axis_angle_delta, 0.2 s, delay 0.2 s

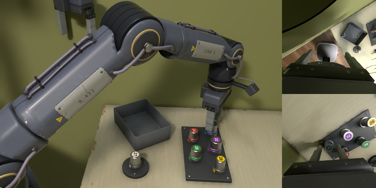R 607 -386 59, 0 0 -100, -99 -11 0, 50. L 446 -11 286, 0 0 -100, 0 -100 0, 110. Camera -46 -632 586, 66 52 -54, 62 -78 0

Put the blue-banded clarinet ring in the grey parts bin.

right position: 0.0 0.0 -2.3
left position: 0.0 0.0 0.0; rotation: -0.63 -0.77 -0.04 0.1
